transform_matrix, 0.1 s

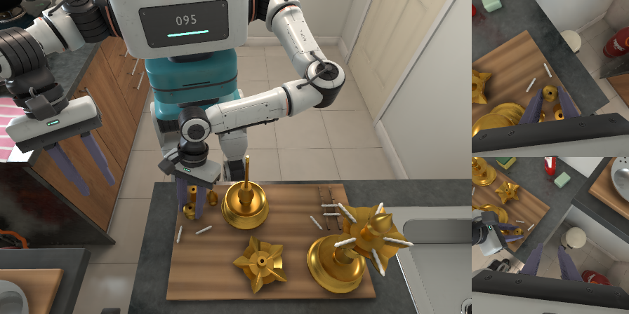R 457 -239 220, 33 10 -94, 28 -96 0, 40. L 466 -74 37, 28 -20 -94, -59 -81 -1, 38. Base. Camera 781 -15 675, -58 12 -81, 21 98 -1
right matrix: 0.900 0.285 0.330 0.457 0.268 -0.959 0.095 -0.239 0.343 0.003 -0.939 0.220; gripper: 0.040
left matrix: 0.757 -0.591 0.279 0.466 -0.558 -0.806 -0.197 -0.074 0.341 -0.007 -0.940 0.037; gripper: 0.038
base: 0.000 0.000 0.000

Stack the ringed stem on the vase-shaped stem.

left matrix: 0.757 -0.591 0.279 0.466 -0.558 -0.807 -0.196 -0.074 0.341 -0.008 -0.940 0.052; gripper: 0.028
